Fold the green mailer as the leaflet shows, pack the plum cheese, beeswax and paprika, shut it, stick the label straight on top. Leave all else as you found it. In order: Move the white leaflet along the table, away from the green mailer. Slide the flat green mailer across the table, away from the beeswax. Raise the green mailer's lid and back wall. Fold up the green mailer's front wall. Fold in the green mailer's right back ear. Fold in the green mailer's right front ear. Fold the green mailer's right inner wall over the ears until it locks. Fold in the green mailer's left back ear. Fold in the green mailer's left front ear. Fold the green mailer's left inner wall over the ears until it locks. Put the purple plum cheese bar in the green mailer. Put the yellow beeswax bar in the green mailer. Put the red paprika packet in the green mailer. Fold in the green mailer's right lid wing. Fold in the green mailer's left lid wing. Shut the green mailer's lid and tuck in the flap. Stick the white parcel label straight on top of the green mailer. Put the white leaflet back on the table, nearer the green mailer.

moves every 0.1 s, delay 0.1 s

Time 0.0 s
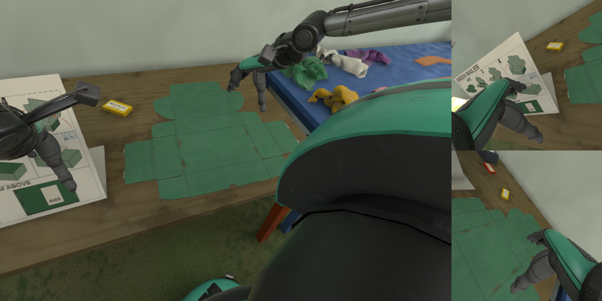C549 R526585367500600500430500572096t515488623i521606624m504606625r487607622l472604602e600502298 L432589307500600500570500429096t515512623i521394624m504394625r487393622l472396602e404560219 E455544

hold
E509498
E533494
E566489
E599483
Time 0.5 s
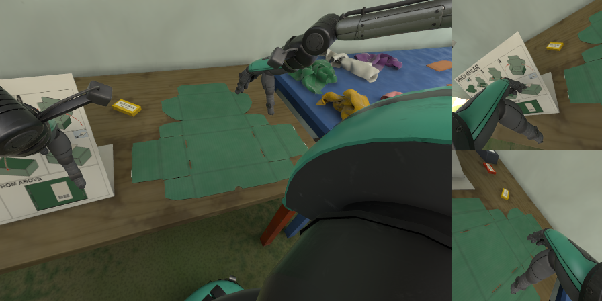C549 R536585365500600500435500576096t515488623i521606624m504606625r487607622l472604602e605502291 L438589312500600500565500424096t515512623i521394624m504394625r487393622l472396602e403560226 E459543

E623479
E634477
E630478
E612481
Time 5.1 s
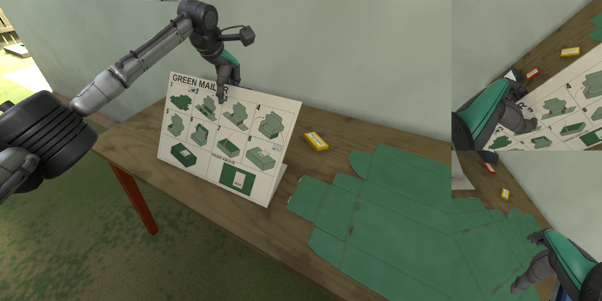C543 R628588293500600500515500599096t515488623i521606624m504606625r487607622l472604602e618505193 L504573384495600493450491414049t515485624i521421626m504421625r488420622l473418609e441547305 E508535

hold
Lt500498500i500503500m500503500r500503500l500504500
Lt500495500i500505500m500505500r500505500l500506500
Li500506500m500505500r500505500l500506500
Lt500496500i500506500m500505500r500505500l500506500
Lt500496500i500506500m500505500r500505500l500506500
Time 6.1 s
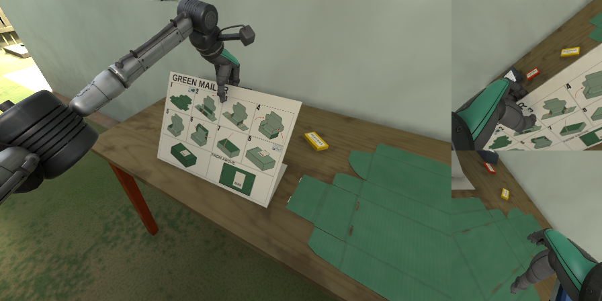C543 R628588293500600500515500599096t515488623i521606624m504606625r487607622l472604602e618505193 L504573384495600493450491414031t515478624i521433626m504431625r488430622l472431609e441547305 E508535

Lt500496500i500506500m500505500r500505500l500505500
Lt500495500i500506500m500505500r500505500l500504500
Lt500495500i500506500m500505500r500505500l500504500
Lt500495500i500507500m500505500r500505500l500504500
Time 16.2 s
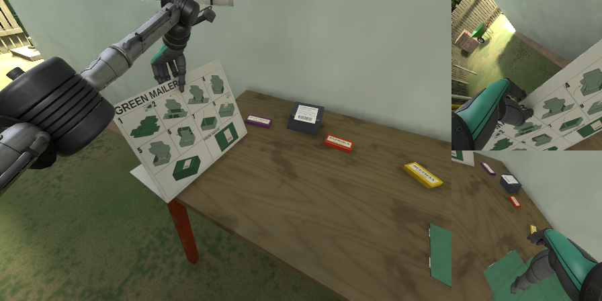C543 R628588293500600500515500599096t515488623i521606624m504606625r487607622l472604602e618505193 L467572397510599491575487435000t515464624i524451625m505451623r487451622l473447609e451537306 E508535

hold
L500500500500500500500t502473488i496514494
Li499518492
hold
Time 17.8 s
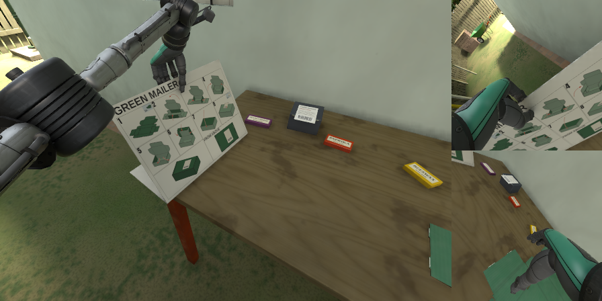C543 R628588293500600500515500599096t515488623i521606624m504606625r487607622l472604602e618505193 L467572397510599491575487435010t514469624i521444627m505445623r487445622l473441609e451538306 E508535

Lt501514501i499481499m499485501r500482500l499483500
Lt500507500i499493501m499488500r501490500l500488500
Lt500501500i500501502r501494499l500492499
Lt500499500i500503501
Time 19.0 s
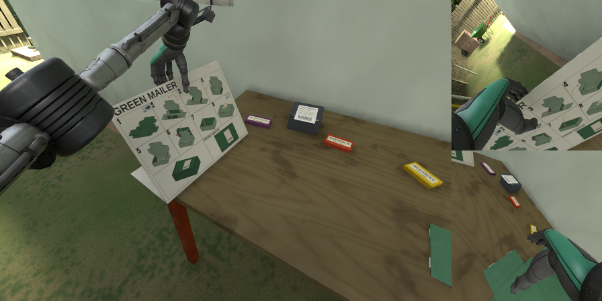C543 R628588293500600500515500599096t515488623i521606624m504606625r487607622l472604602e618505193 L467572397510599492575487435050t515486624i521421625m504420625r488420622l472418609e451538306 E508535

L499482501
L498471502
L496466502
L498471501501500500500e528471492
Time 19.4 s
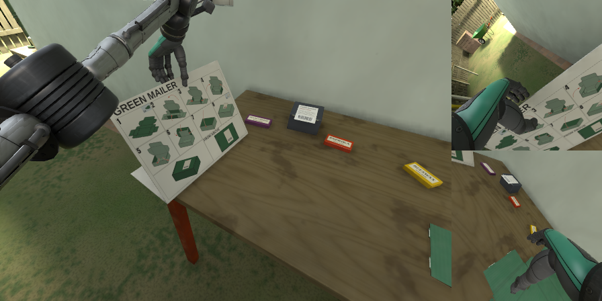C543 R628588293500600500515500599096t515488623i521606624m504606625r487607622l472604602e618505193 L467566398509599491575487435050t515486624i521421625m504420625r488420622l472418609e455532305 E508535

L501481499501501500500e510486496
L506491498501504500500
L509497495501507500500
L511501491501509499500
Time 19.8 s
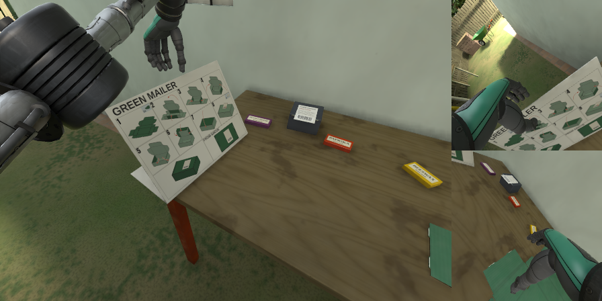C543 R628588293500600500515500599096t515488623i521606624m504606625r487607622l472604602e617505193 L467557398509599492573488433050t515486624i521421625m504420625r488420622l472418609e458526304 E508535

L513500489501509499500
L516499486502511499500
L526498479503518498500
R499501501500499500500 L534499472503525498500
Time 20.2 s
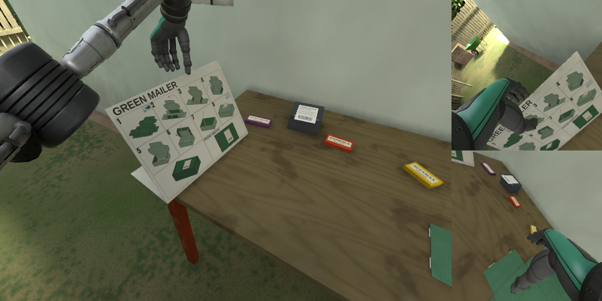C543 R628588293500600500515500599096t515488623i521606624m504606625r487607622l472604602e618505193 L473557393509599494563489423050t515486624i521421625m504420625r488420622l472418609e446535306 E508535

R498502502 L538499467504528498500e473519496
R498503502501498500500 L538499466504529498500e477517495
R498504503501497500500 L537500465504528498500e483515496
R497505505501496500500 L535500464504527497500e485514496
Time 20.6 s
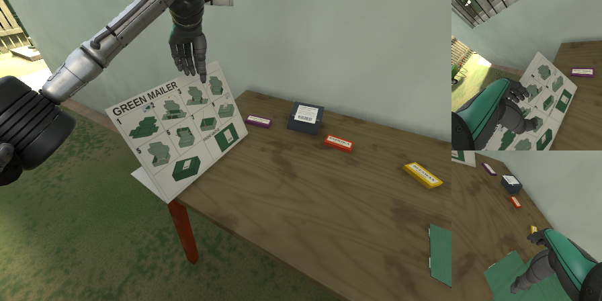C543 R627589294500600500513500599096t515488623i521606624m504606625r487607622l472604602e619506193 L488557380509600497529494405050t515486624i521421625m504420625r488420622l472418609e435543305 E508535

R496507507501495500500 L530501465503526497500
R495509508501494500500 L525504466503525498500
R494510509501493500500 L523509466503525498500
R493511510502493501500 L522515465503525498500
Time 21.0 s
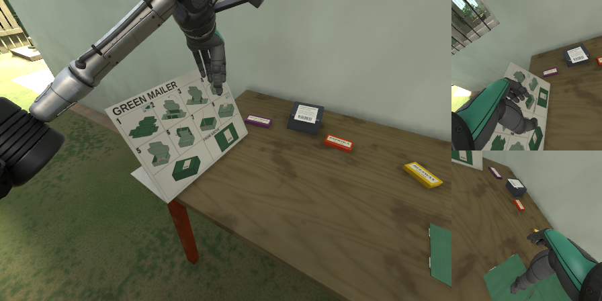C543 R626592297500600502506499600096t515488623i521606624m504606625r487607622l472604602e621509195 L501557365511599499492500400050t515486624i521421625m504420625r488420622l472418609e428549303 E508535

R493512511502492501500 L521520464504525497500e488526490
R492514512502491500500 L520525464504526497500
R491515513502490500500 L519530464504526498500
R491516514502489500500 L518533464504527498500
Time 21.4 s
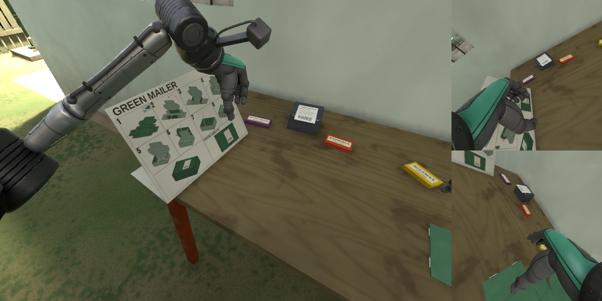C543 R622597302499600504494496600096t515488623i521606624m504606625r487607622l472604602e625517199 L510566350513599501456507410050t515486624i521421625m504420625r488420622l472418609e423559299 E508535

R491516515502489500500 L516537464503527498500
R491516515503489501500 L514539465503526498500
R491515515503489501500 L512541466504525498500
R491516515503489500500 L511543466504525498500
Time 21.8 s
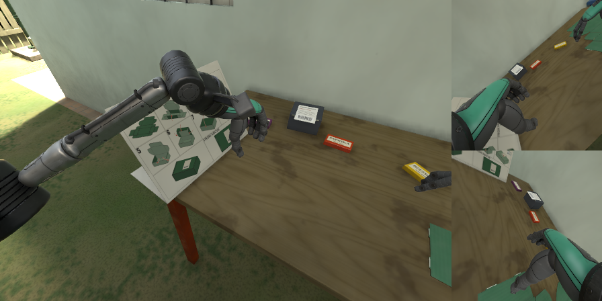C543 R619604308497600506477493597096t515488623i521606624m504606625r487607622l472604602e629527204 L517581335516599501425512435050t515486624i521421625m504420625r488420622l472418609e417569292 E508535

R490516514502489500500 L509544466503525498500
R491516514502490500500 L507544468503525498500
R491516515503490501500 L506545468504524498500
R491516514503489501500 L505546469504524498500
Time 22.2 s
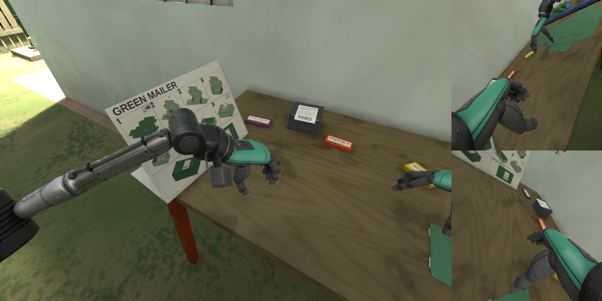C543 R615611314495599509462490592096t515488623i521606624m504606625r487607622l472604602e631537210 L521599321518598500407517467050t515486624i521421625m504420625r488420622l472418609e413577285 E508535

R491516514502489500500 L503546469504524498500e496510489
R492514513502491500500 L501541472504521499500
R495508508501495500500 L500525484502513499500
hold
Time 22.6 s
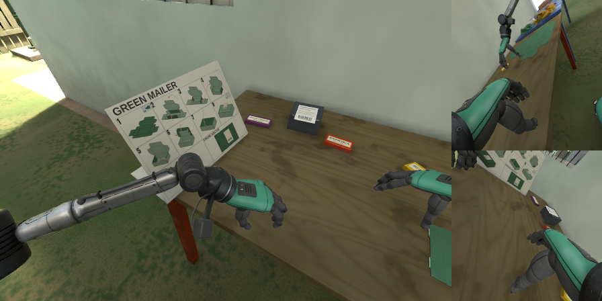C543 R611618320493599511449487585096t515488623i521606624m504606625r487607622l472604602e631547217 L522619308520598500402520501050t515486624i521421625m504420625r488420622l472418609e411581280 E508535

hold
hold
L500499500
R500500500
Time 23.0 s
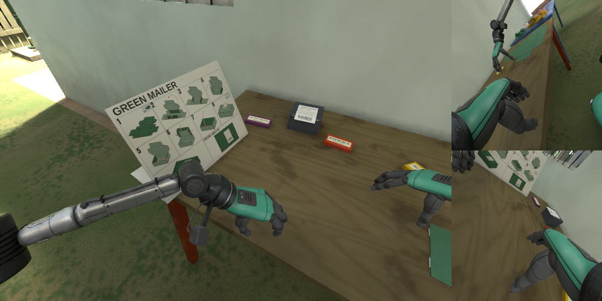C543 R610619321493599512447486584096t515488623i521606624m504606625r487607622l472604602e631548218 L522621306521598499402521505050t515486624i521421625m504420625r488420622l472418609e411582280 E508535

Lt506497501i501495500m500499501
Lt532480497i502476497m500489501r499495500l500499500
Lt551458484i504455487m500465501r498478499l497491498
Lt546439466i504449477m500445490r497456492l492477492
Lt516433455i504462476m501446480r496445478l490469484
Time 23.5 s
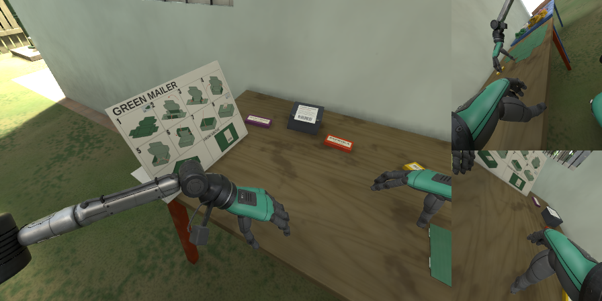C543 R610619321493599512447486584096t515488623i521606624m504606625r487607622l472604602e631548218 L522621306521598499402521505052t558459617i524386619m504396628r486405622l471413608e411582280 E508535

Lt489449464m501468482r497460478l492474483
Lt483472480i501492492l496485488
Lt489491495m500492492r499494493l498492493
Lt495497499i500498498l498494494
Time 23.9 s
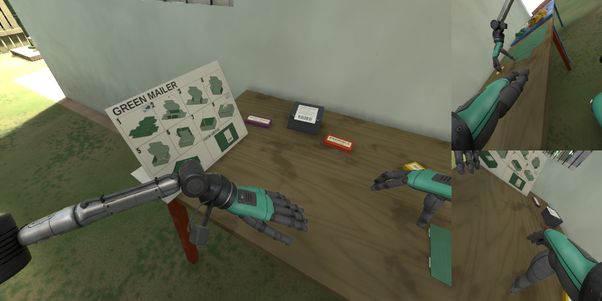C543 R610619321493599512447486584096t515488623i521606624m504606625r487607622l472604602e631548218 L522621306521598499402521505028t559398575i527358598m505353608r483357600l462382590e411582280 E508535

Rt507504501i500503499m500501500 Lm500495495
Rt537527501i501509496m500509499r500504499 Lm500497498
Rt558557487i503525486m500522495r499513495l497504497
Rt550582467i505530479m500539482r496528485l494509493 Lt500499499
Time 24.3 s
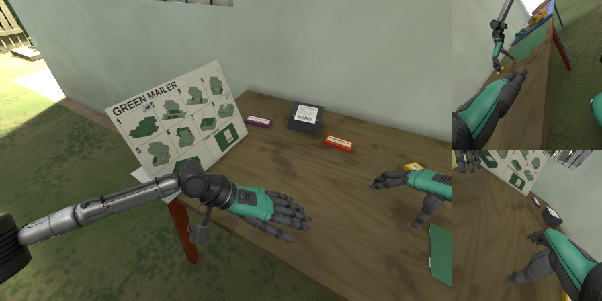C543 R610619321493599512447486584095t539502625i522611622m504612625r487609621l472604602e631548218 L522621306521598499402521505030t556397575i527357597m504346602r482355597l460377585e411582280 E508535

Rt510587453i505528478m500535479r496531480l490516486
Rt485561464i503516485l491516485
Rm501509492r498511489l494511489
Rt488512492i500503496l497505494 Lt501500500
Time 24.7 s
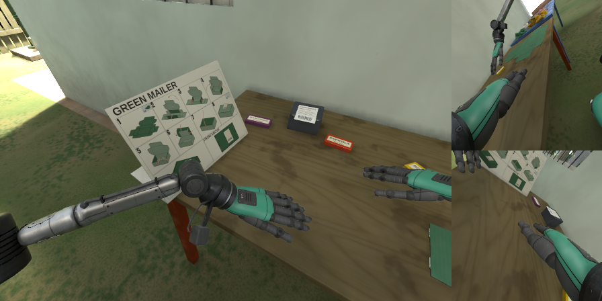C543 R610619321493599512447486584035t566596579i527642599m504651604r483642601l462619590e631548218 L522621306521598499402521505030t556396574i527357597m504346602r482355597l460377585e411582280 E508535

Rt493505497l498503496
Rt495503499l499503496 B500499500
Ri500500499l499503497 Lt499500500 B499495498
B498489496
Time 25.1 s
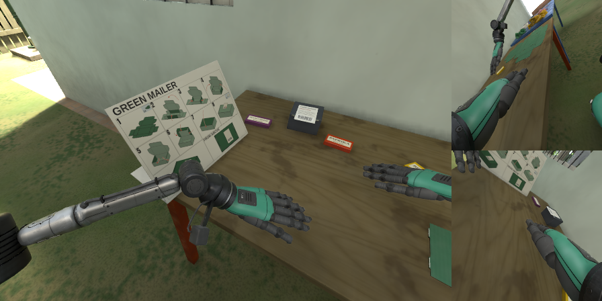C543 R611619321493599512447486584028t556604574i526641600m505653602r482645597l460622587e631548218 L523621306521598499402521505030t557397574i527357597m504346602r482355597l460377585e411582280 E508535

Ri500501499l500502498 B496482494
Ri500501499l500500499 B495477493
Ri501504495l500499501 Lt499499500 B494472491
B493468489
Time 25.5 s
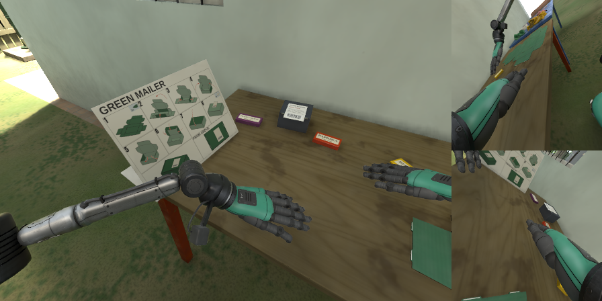C543 R610619321493599512447486584028t555604575i526640601m505653602r482645597l460623586e629548218 L522621306521598499402521505030t556396574i527357597m504346602r482355597l460377585e410582280 E508535

Lt501500500 B492463488
Rl500499500 Lt500500501 B491460486
Lt501500500 B490456485
Rl500502497 Lt499500500 B489453484
